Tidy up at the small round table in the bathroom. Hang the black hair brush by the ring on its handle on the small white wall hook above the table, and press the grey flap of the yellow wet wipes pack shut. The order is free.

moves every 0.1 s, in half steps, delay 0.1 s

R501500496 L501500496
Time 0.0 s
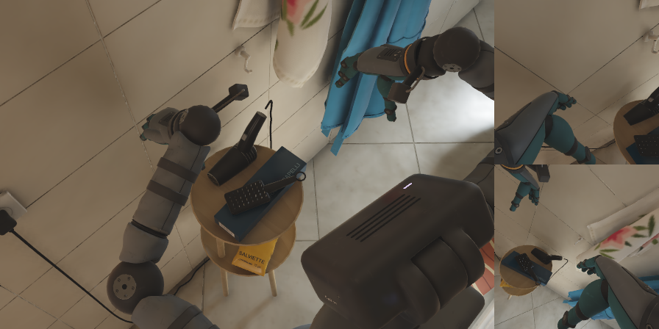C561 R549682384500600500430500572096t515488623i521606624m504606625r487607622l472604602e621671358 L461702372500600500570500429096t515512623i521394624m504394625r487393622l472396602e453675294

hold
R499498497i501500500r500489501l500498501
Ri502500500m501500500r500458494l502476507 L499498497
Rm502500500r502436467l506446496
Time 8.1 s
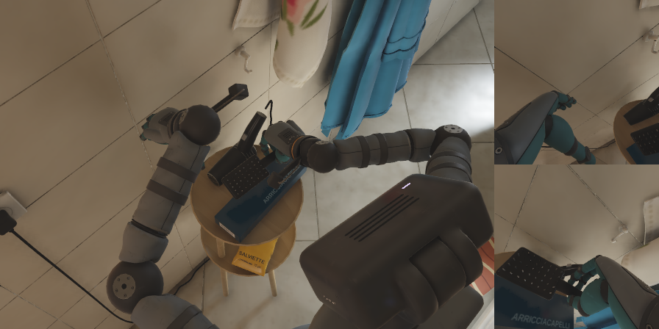C561 R508746395489597522442476578014t514527625i526555626m504556625r490543556l478542551e595706371 L461702372500600500570500429096t515512623i521394624m504394625r487393622l472396602e453675294

R491466516529480510500i493483492
R492468519529480510500
R492468519532482510500
R492468519532482510500i501483493
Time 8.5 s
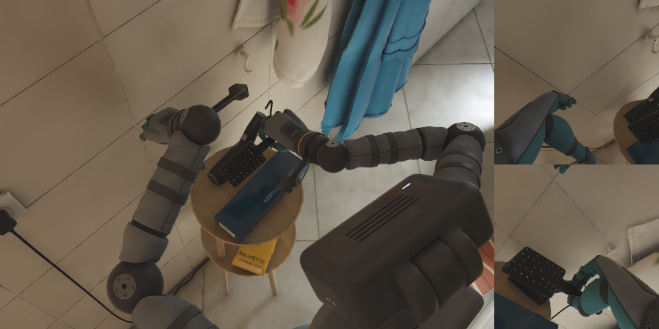C561 R505739400477589541434456560014t514527624i519556626m504555625r490543556l478542551e600703370 L461702372500600500570500429096t515512623i521394624m504394625r487393622l472396602e453675294

R492468519529480510500
R494468520529480510500
R491468520531480511500
R490468522531480511500
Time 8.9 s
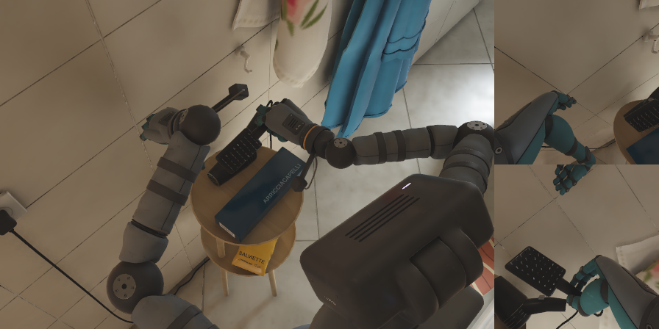C561 R503732405464575556430439538014t515527625i521556626m504555625r490543556l478542551e605700369 L461702372500600500570500429096t515512623i521394624m504394625r487393622l472396602e453675294

R488474521529480510500t502534487m501487493
R486480524529480510500
R481492524529482510500
R481500521526484508500
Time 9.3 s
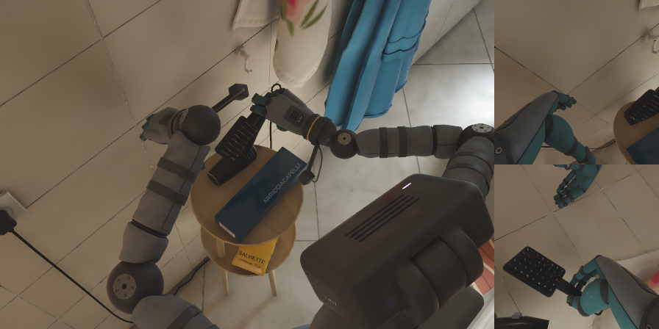C561 R500725411450558564432428511014t514527625i521556626m504555625r490543556l478542551e606701367 L461702372500600500570500429096t515512623i521394624m504394625r487393622l472396602e453675294

R482504519523486509500e477556484
R485508519520488506500e474546489
R484512516517490504500e471528500
R483510515515490506500e472508512
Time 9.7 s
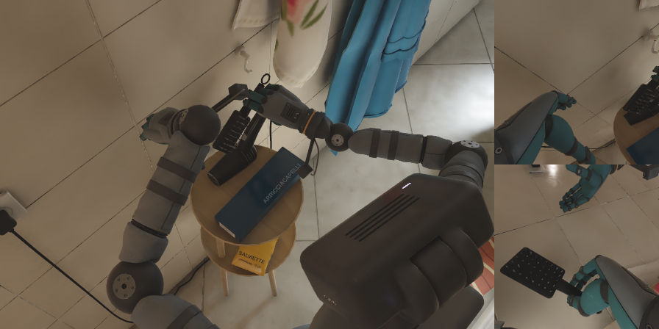C561 R495727417440543567436424491014t514527625i521556626m504556625r490543556l478542551e602712364 L461702372500600500570500429096t515512623i521394624m504394625r487393622l472396602e453675294

R485508511515490506500e472494520
R488504507511492505500t502534487e478490519
R493500500506496502500
hold
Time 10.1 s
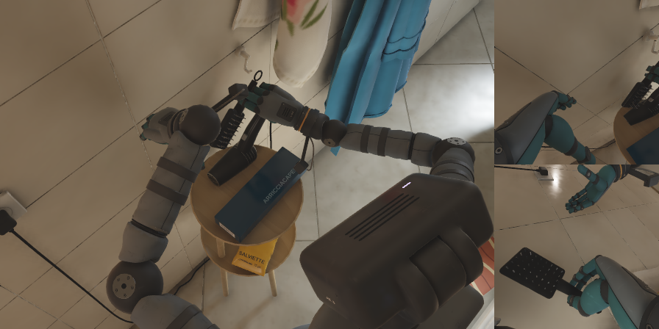C561 R492729420434534567439423479014t513527624i521556626m504556625r490543556l478542551e597712367 L461702372500600500570500429096t515512623i521394624m504394625r487393622l472396602e453675294

R501498496500500500500
hold
hold
R495502504
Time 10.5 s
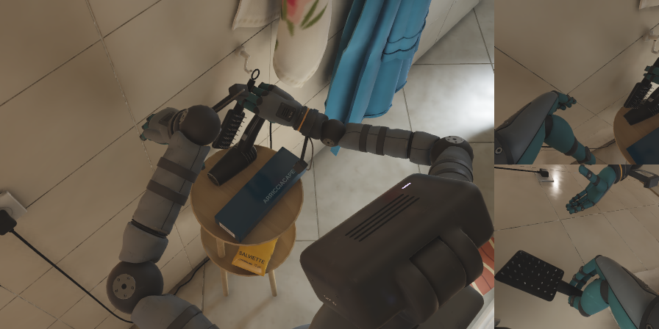C561 R492729420433534566439423478014t512527624i521555626m504557626r490543556l478542551e597712368 L461702372500600500570500429096t515512623i521394624m504394625r487393622l472396602e453675294

R490506510503500499500t505533487m501484492
R488506511
R489504509
R490502508502500501500
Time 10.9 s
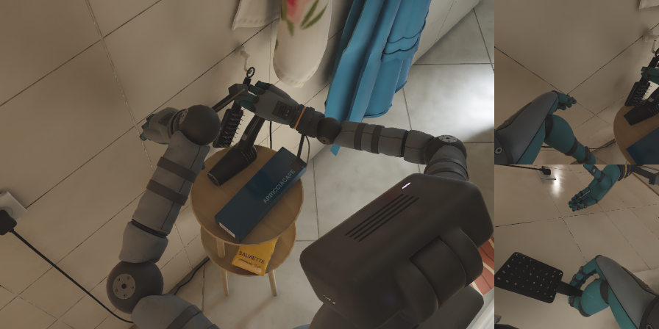C561 R490730423434533567439424478014t511527624i522555625m507557626r490543556l478542551e594712369 L461702372500600500570500429096t515512623i521394624m504394625r487393622l472396602e453675294

R491502506
R492504504506500502500
R494508505512500501500
R498510506518498495500t507534487m498485492
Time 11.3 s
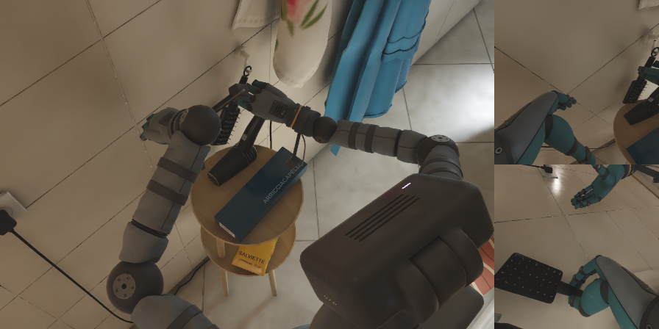C561 R488732425433530568440424475014t511527624i522555625m507557626r490543556l478542551e591713369 L461702372500600500570500429096t515512623i521394624m504394625r487393622l472396602e453675294

R504510505522498489500
R505510506526498486500
R507512507529498483500
R507512507528498480500
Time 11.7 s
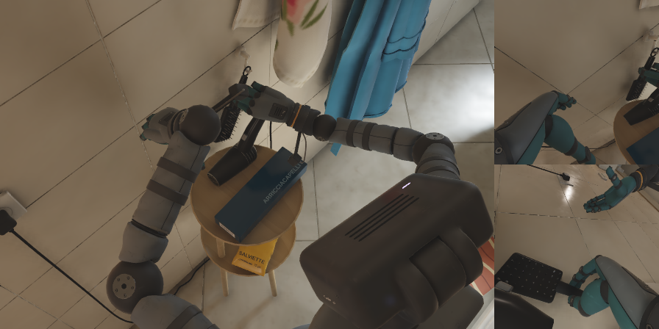C561 R488734427434523572435435461014t512527624i522555626m508557626r490543556l478542551e588713371 L461702372500600500570500429096t515512623i521394624m504394625r487393622l472396602e453675294

R509510508527498478500
R510508507526500476500
R512508508526500476500
R512506508526498476500t507534486m497484491
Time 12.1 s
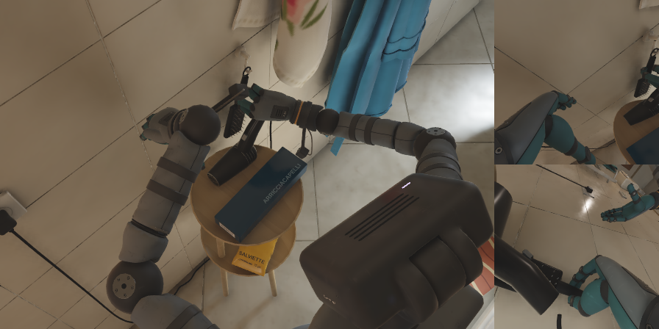C561 R490737430437519576426456450014t512527624i522555626m508557626r490543556l478542551e589710372 L461702372500600500570500429096t515512623i521394624m504394625r487393622l472396602e453675294

R512506508524500475500
R512506508524500475500e498478511
R512506508526500476500e497478512
R510506510526500479500e494486508
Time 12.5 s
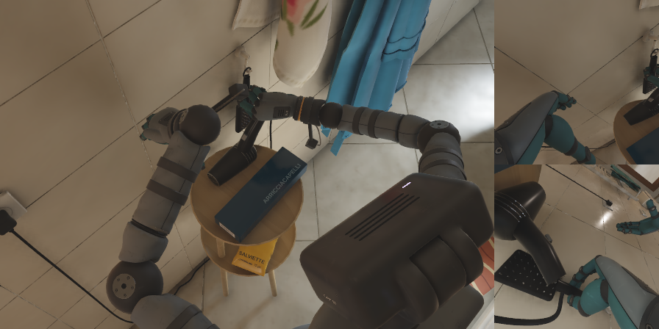C561 R493738433440515579420481443014t514527624i522555626m509556625r490543556l478542551e590706373 L461701372500600500570500429096t515512623i521394624m504394625r487393622l472396602e453674294

R507508505523500484500
R507506505518500488500
R503504502511500491500
R503500499506500495500
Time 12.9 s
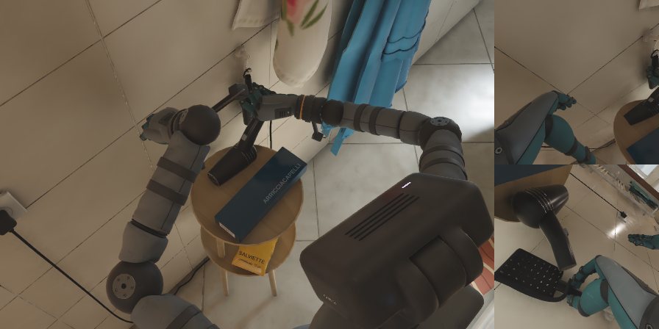C561 R495740435441509581419499441014t514527624i522555626m509556625r490543556l478542551e590704374 L461702372500600500570500429096t515512623i521394624m504394625r487393622l472396602e453674294

Rt507534486i499485493
R501500496
hold
R499498497
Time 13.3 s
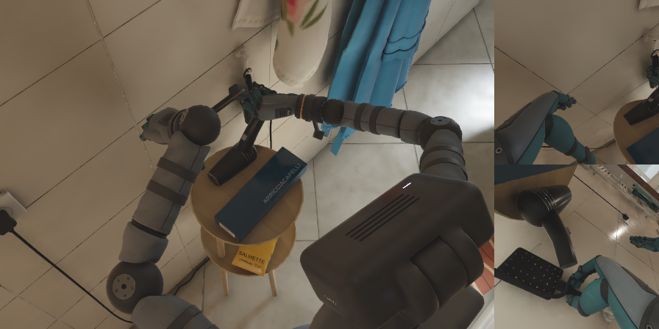C561 R495740435442509581419501441014t516527624i526555625m509556625r490543556l478542551e590704374 L461701371500600500570500429096t515512623i521394624m504394625r487393622l472396602e453674294

hold
hold
R501500496
R501498496
hold
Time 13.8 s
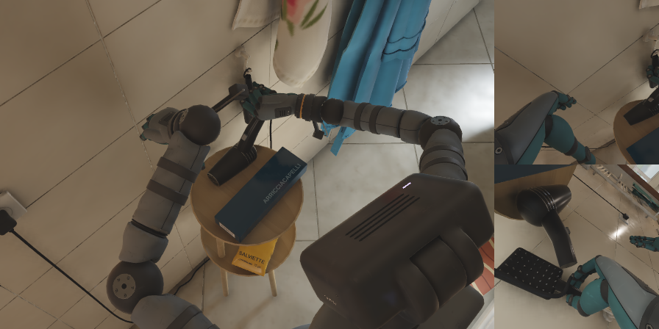C561 R495740435442509581419501441014t516527624i526555625m509556625r490543556l478542551e590703374 L461702372500600500570500429096t515512623i521394624m504394625r487393622l472396602e453675294

R499498497
hold
Rt505533487i495486494m496483491
Rt502516496i497493498m497492497
Rt500499500i500499500m502500500
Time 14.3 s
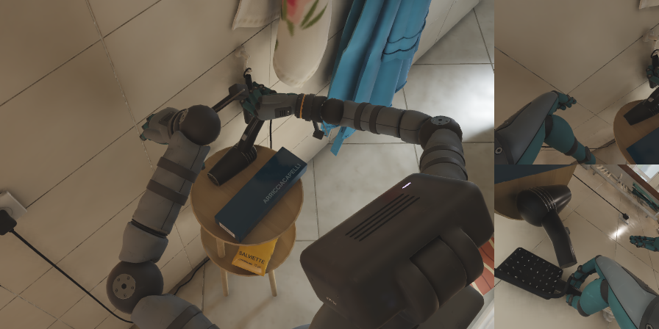C561 R495740435442509581419501441014t516527624i526555625m507556625r490543556l478542551e590703374 L461702372500600500570500429096t515512623i521394624m504394625r487393622l472396602e453675294

Ri501500500m506501500
Rt500499499i501501499m503502499
Rt500499499i500502499m501502499
Rt500498500i500504500m501503500
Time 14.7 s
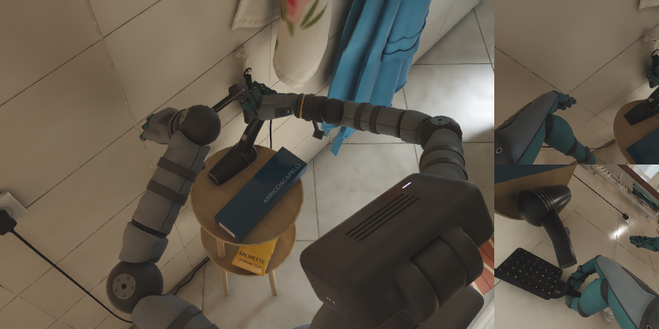C561 R495740435442509581419501441018t516524625i526556626m509558626r490543556l478542551e590703374 L461702372500600500570500429096t515512623i521394624m504394625r487393622l472396602e453674294

Rt499494500i501513500m500511500r500499502l500499501
Rt499491500i499517500m499515500r500498506l501498505
Rt499495500i498513500r500498504l500499504
Rt499500500m498507500r500497504l500499503
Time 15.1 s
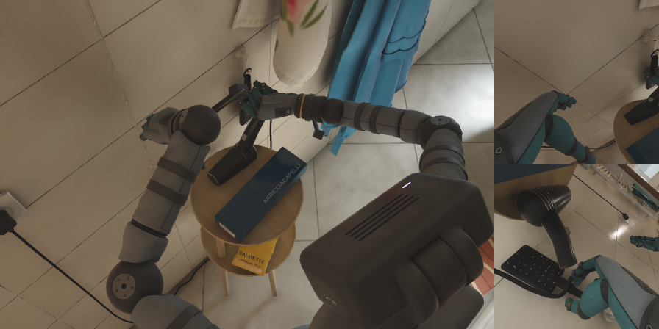C561 R495740435442509581419501441034t516519624i527568625m509568625r490542558l478540552e590703375 L461702372500600500570500429096t515512623i521394624m504394625r487393622l472396602e453674294

Rt500503500i498501500m498502500r500499505l500500502
hold
R506496487l501500502
R514492476r500500502
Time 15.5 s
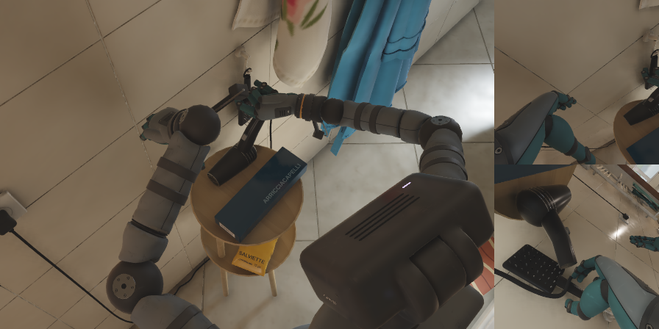C561 R495740435442509581419501441040t515519624i524574625m507574625r490540564l478540556e590703374 L461702372500600500570500429096t515512623i521394624m504394625r487393622l472396602e453674294

R526482462r500500501l500500502
R537468450l500500502
R537450446
R533432448
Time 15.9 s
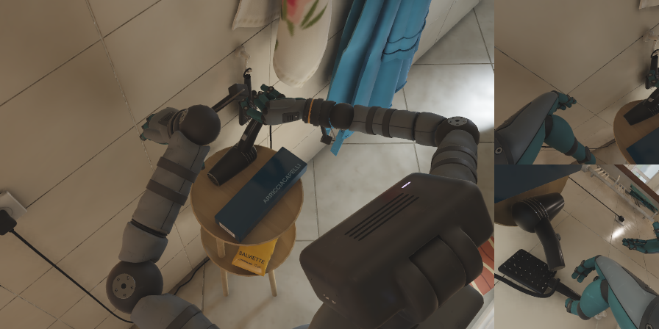C561 R500736428442509581419501441040t515519624i524574625m507574625r490540566l478540559e599701372 L461702372500600500570500429096t515512623i521394624m504394625r487393622l472396602e453674294

R529420454
R527414458
R525414456
R525414456
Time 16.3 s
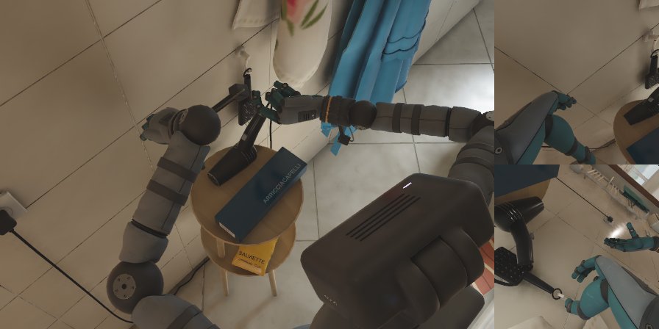C561 R507719419442509581419501441040t515519624i524574625m507574625r490540566l478540559e611689368 L461702372500600500570500429096t515512623i521394624m504394625r487393622l472396602e453675294

R524414458
R524414458
R523420460
R519426465e515438467
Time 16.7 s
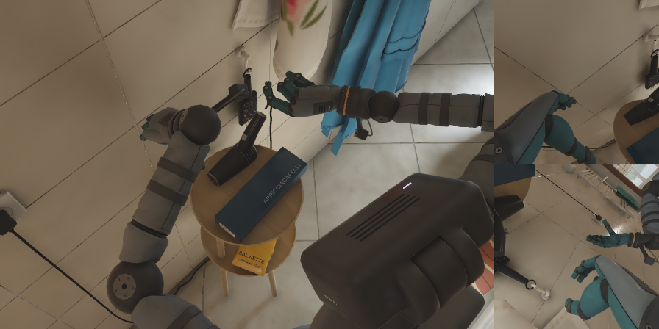C561 R513701410442509581419502441040t515519624i524574625m507574625r490540566l478540559e618672361 L461702372500600500570500429096t515512623i521394624m504394625r487393622l472396602e453675294

R515442471
R510458478
R507474486502500501500
R503490492
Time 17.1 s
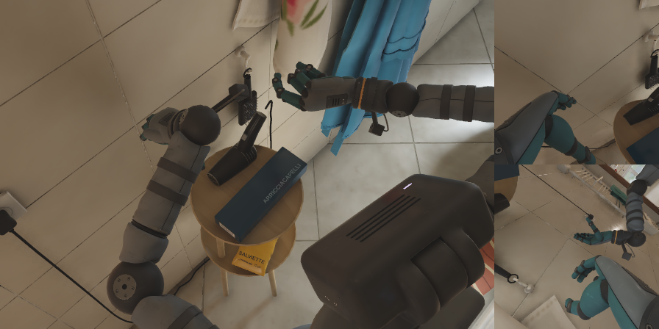C561 R516688404442509581419501441040t515519624i524574625m507574625r490540566l478540559e621660354 L461702371500600500570500429096t515512623i521394624m504394625r487393622l472396602e453675294

hold
hold
hold
hold
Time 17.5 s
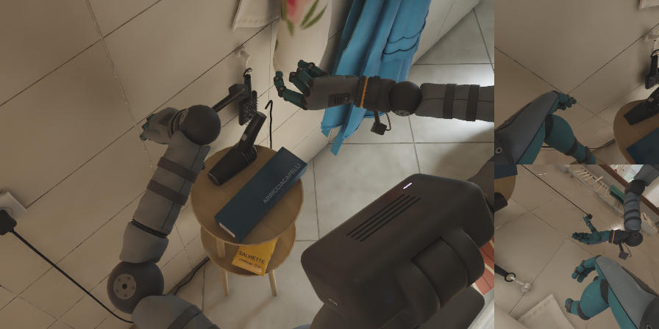C561 R517687404442509581419502441040t515519624i524574625m507574625r490540566l478540559e622659353 L461702372500600500570500429096t515512623i521394624m504394625r487393622l472396602e453675294

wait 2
Lt517491502i501493497m500497500
Lt548461497i502480490m500484497r499493498l499498499
Lt559431479i504471482m500471491r498479491l496494496
Lt538412459i505469476m500462482r497474486l492488490
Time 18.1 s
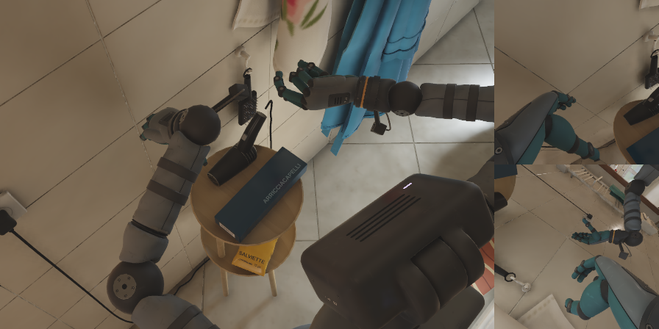C561 R517687404442509581419501441040t515519624i524574625m507574625r490540566l478540559e622659353 L461702372500600500570500429096t535502625i522388622m504389625r487392621l472395602e453675294

Lt500420455m500470481r496473481l491486487
Lt483449468r497483486l492487486
Lt481475484i501496495r498494495l495493493
Lt490493496i499507505m501502502r500501501
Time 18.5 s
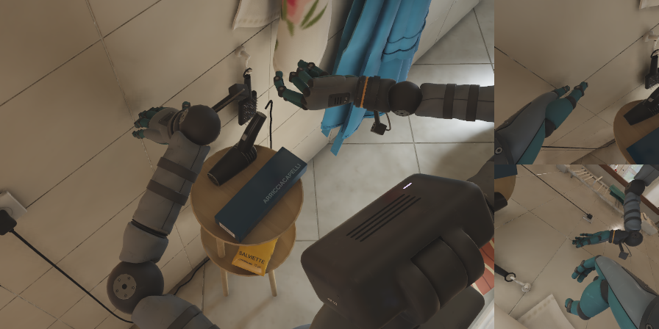C561 R517687404442509581419501441040t515519624i524574625m507574625r490540566l478540559e622659353 L461702372500600500570500429035t568404578i526360602m504349605r483360602l463383592e453675294

Lt498500501i498528513m501520513r501512509l499499498
Lt502504504i497548508m501547515r503533513l503516509
Lt505506504i498549495m500556505r503550506l506537510
Lt505505503m500544494r503547496l507546501
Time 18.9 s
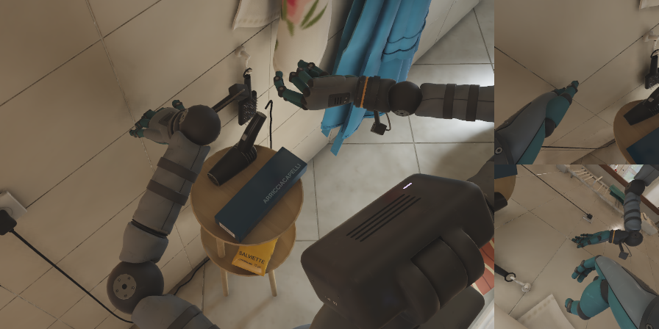C561 R517687404442509581419501441040t515519624i524574625m507574625r490540566l478540559e622659353 L461702372500600500570500429004t560399575i524389616m505371618r484373611l461383592e453675294

Li500511493m500522492
Lt502502502i500503498m500509496
Lr500504498l500504497
Ll500503498
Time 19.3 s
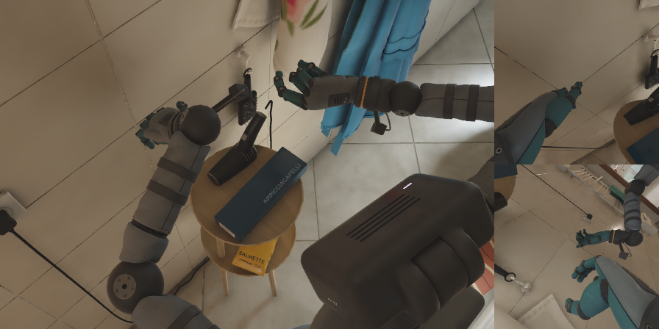C561 R517687404442509581419501441040t515519624i524574625m507574625r490540566l478540559e622659353 L461702372500600500570500429000t565404579i523419605m505415612r487420607l468428593e453675294

R499504497 L499506497
R499514497e498520503 L501516496e502518501
R501528496e498534503 L501528496e502530501
R501538496e499542504 L499536497e502538501
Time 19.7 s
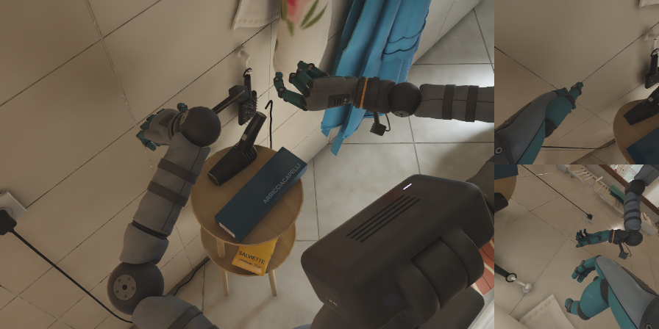C561 R517688404442509581419501441040t515519624i524574625m507574625r490540566l478540559e621661353 L461703371500600500570500429000t565404580i523419605m505416611r487422606l468431591e453676294

R499544494e497546508 L499544497e502544501
R499548497e497548508 L501550496e502548501
R499542497e498546506 L499544497e502544501
R501536496e498542503 L499534497e502536501
